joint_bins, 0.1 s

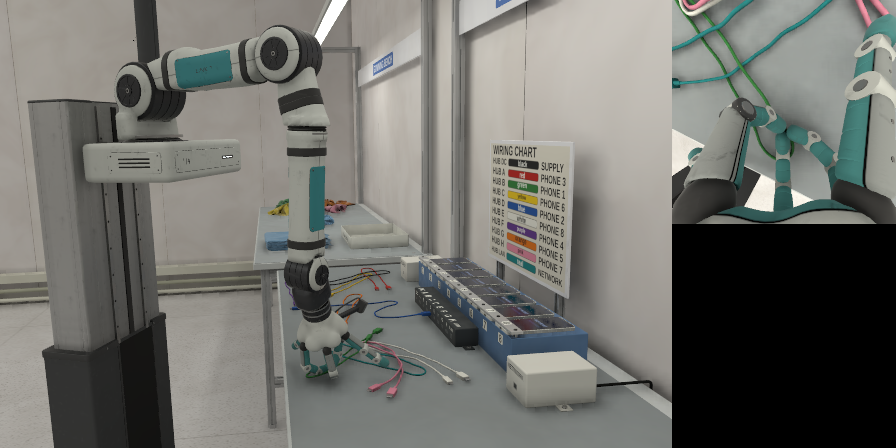R joints 12 76 106 97 22 -7, 447 14 866, 8 35 -93, -20 -91 -36, 6, tips 0 -10 133, 109 -35 133, 8 8 133, -8 8 133, -111 -36 131. Torso joints 994. Base. Camera 787 -1092 1366, -28 95 -16, 96 28 -3

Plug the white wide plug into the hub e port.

133 128 128 120 128 129 4 128 128 128 128 128 128 128 128 128 128 128 128 128 128 128 128 128 128 128
